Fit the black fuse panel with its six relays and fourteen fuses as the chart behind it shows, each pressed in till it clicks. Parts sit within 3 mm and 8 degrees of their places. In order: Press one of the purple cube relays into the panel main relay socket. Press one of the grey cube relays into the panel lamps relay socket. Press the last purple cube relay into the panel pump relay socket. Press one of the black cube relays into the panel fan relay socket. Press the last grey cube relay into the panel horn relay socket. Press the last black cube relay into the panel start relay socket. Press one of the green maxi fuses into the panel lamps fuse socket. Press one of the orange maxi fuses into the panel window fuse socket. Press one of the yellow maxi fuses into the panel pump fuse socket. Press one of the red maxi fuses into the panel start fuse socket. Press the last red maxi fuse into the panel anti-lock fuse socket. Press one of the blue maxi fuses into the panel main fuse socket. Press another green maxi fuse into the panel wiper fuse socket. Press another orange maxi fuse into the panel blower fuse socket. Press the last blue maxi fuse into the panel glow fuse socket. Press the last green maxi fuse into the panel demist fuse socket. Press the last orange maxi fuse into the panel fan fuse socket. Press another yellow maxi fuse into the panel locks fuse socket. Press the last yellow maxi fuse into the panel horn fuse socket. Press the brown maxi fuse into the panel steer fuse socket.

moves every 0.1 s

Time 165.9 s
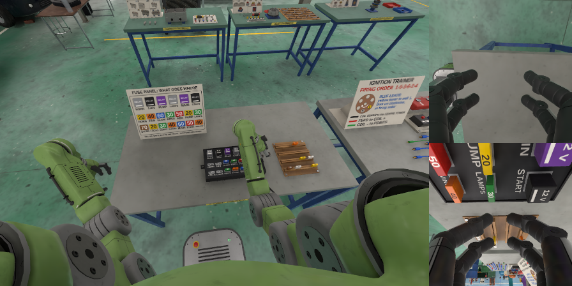C556 R569676357556582507488500599017t519483647i518516646m482517647r482483646e545638276 L375670313500600500487500599059t519538647i518462647m482463647r482538646e430617259 E493556

R547501520
R547501520
R547500520
R547500519
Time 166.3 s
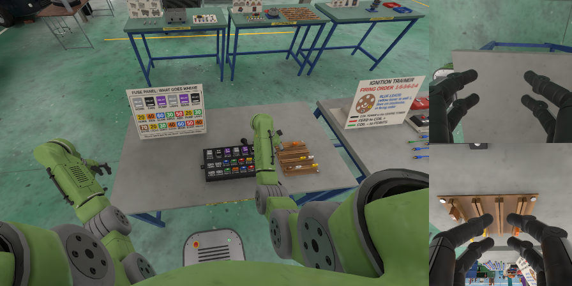C556 R587677364556582506488500599017t519483647i518516646m482517647r482483646e550636284 L375670313500600500487500599059t519538647i518462647m482463647r482538646e430617259 E493556

R547501519
R547501520
R546502520
R546504520
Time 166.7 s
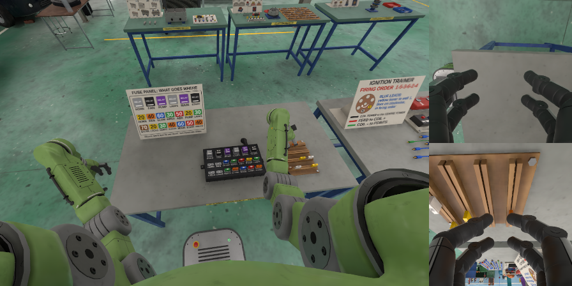C556 R609678374557582506488501599017t519483647i518516646m482517647r482483646e557632293 L375670313500600500487500599059t519538647i518462647m482463647r482538646e430617259 E493556

R545507519
R538510516
R529512512e515481518 Le500501501
R519511508
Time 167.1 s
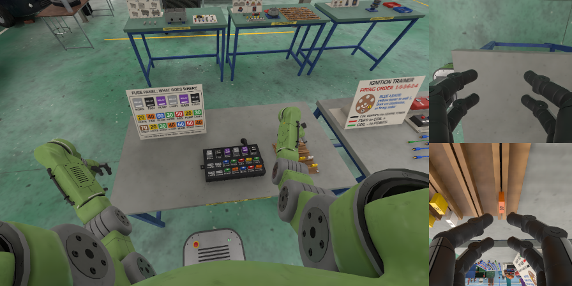C556 R624684380557582506488501599017t519483647i518516646m482517647r482483646e565625302 L375671312500600500487500599059t519538647i518462647m482463647r482538646e429619258 E493556

R509508504
R503504501
hold
hold
hold
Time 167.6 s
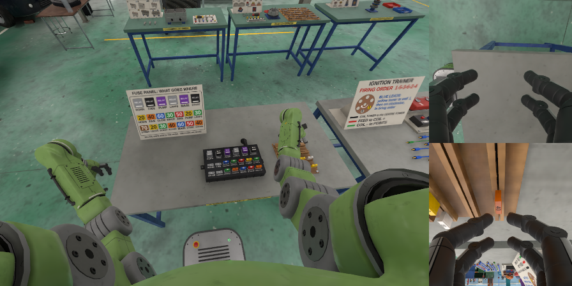C556 R625685381557582507488500599017t519483647i518516646m482517647r482483646e567623304 L375671312500600500487500599059t519538647i518462647m482463647r482538646e430619258 E493556

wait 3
R499499498
hold
R499499499
hold
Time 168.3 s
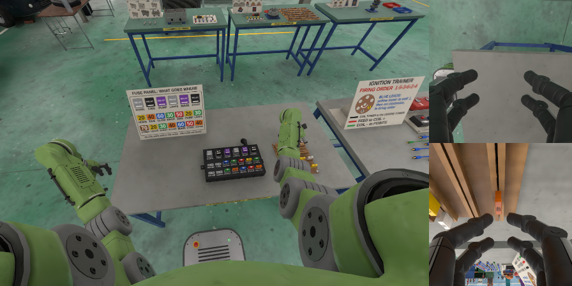C556 R625685381557582507488500599017t519483647i518516646m482517647r482483646e566623303 L375671312500600500487500599059t519538647i518462647m482463647r482538646e430619258 E493556

hold
R500504498
R500509498t500503500i500498500m500497500r500502500
R500511498t500505500i500496500m500495500r500504500
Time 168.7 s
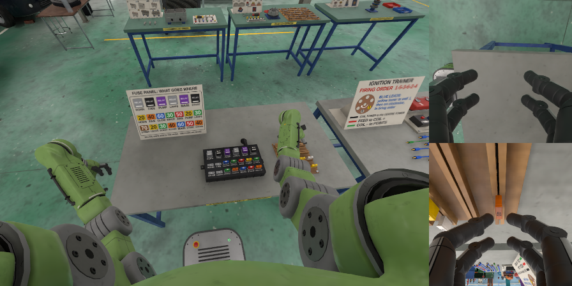C556 R625688381557582507488500599014t519485647i518515646m482515647r482484646e567623304 L375671312500600500487500599059t519538647i518462647m482463647r482538646e430619258 E493556

R500510498t500505500m500495500r500504500
R500508499t500505500i500496500m500494500r500504500
R500506499t500505500i500496500m500494500r500505500
R500503499t499500500i500499500m500494500
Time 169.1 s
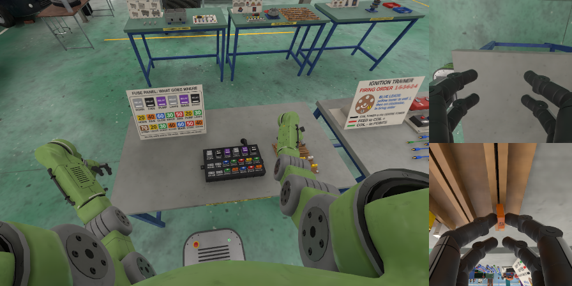C556 R625691381557582507488500599006t519490647i518512647m482509647r482489646e567623304 L375671312500600500487500599059t519538647i518462647m482463647r482538646e430619258 E493556

Rt500499500i500501500m500494500r500505500
Rr500505500
Rr500505500
Rt500507497i500490496m500490495r500509496
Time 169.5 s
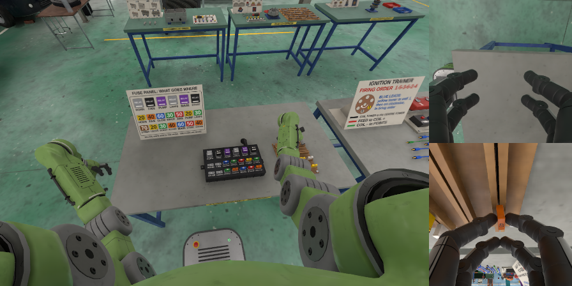C556 R625691381557582507488500599008t518489647i518513647m482506648r482492647e567623305 L375671312500600500487500599059t519538647i518462647m482463647r482538646e430619258 E493556

Rt500517492i500477489m500476486r500522488
R500498498t500525486i500466480m500465476r500532478
R500492499t500525485i500466479m500465474r500533476
R499484499m500465475r500533477
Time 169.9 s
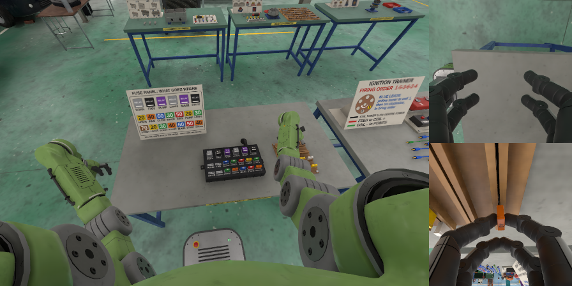C556 R625690381557582507488500599002t518492646i518510645m482504646r482494646e567623304 L375671312500600500487500599059t519538647i518462647m482463647r482538646e430619258 E493556

R497473498t500524486
R493465497
R480467492
R466473488
